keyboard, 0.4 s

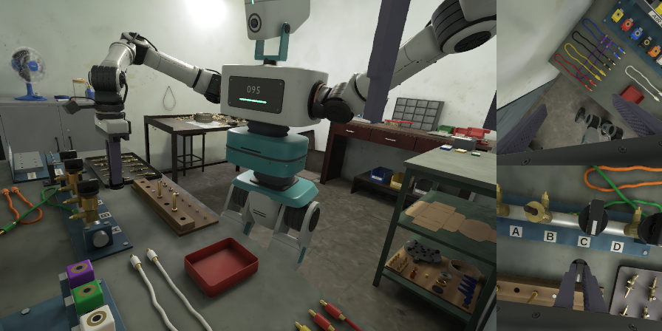R -345 285 655, 0 100 0, -66 0 75, 13. L 207 20 279, 0 100 0, -100 0 0, 128. Base. Camera 1195, 2 32 95, 100 -8 0

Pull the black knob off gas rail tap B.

R> a1 f35 w4 x13
